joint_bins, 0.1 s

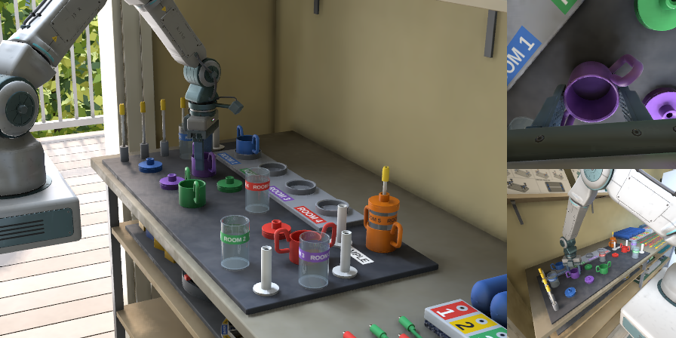R joints -30 46 -10 99 11 37 53, 551 209 46, 0 0 -100, -63 -78 0, 59. Torso joints 539. Base. Camera -118 -1502 656, 40 86 -33, 91 -42 0

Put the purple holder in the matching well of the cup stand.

128 125 127 128 127 130 128 129 128 128 128 128
